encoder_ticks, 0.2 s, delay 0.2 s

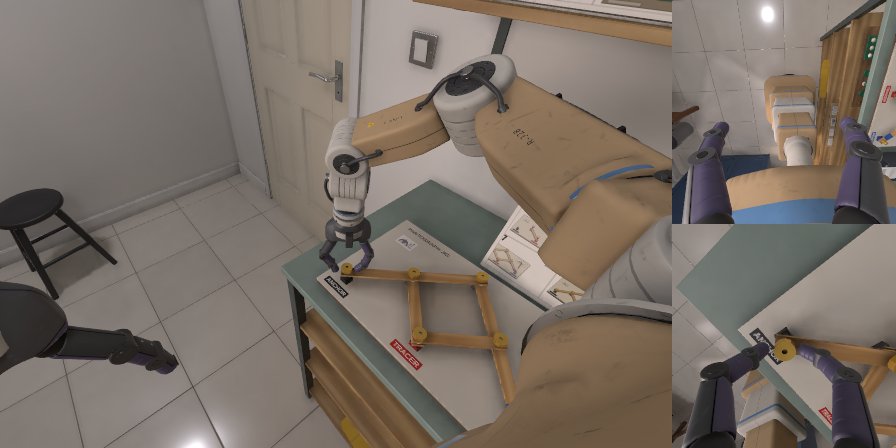R joints 94 38 -127 75 -57 11 -103, 437 -388 67, 0 0 -100, -62 -78 0, 34, tips 0 -25 146, 0 25 147. L joints 127 2 -89 104 -81 36 -74, 284 48 350, -1 0 -100, 0 -100 0, 126, tips 0 75 146, 0 -74 147. Torso joints 582. Base. Head -40 42. Camera 82 -56 638, 57 -48 -67, -64 -77 0
3116,2485,609,2901,1400,2174,880,34,0,-25,146,0,25,147,3496,2066,1031,3236,1124,2461,1206,126,0,75,146,0,-74,147,582,0,0,2048,1592,2527

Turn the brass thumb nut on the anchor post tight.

3121,2485,601,2907,1406,2171,601,21,0,-19,146,0,18,147,3497,2066,1032,3235,1124,2462,1205,126,0,75,146,0,-74,147,582,0,0,2048,1593,2527
